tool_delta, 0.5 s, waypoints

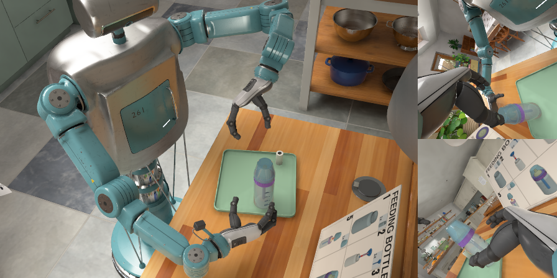R 60 968 717, 27 1 96, 96 0 -27, 84, tips 15 -3 124, 21 96 125, 4 96 125. L 64 817 857, 15 89 -43, 93 2 36, 77, tips 15 -1 124, 21 -93 126, 4 -93 125. Base. Camera 1067, -4 70 71, 100 6 0

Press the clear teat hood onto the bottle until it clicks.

done
